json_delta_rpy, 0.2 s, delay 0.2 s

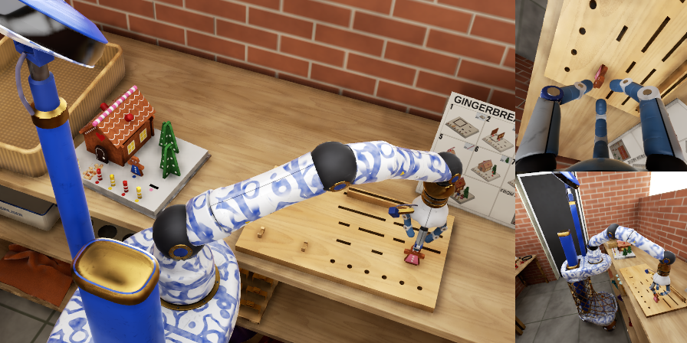R 431 -457 917, 0 2 -100, 100 3 0, 30, tips 0 -23 147, 20 12 146, -20 11 147. Base. Camera -697 -444 2216, 65 24 -72, 38 -92 3

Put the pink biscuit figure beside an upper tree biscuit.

{"arm": {"position": {"x": 0.1, "y": 0.3, "z": -0.6}}}
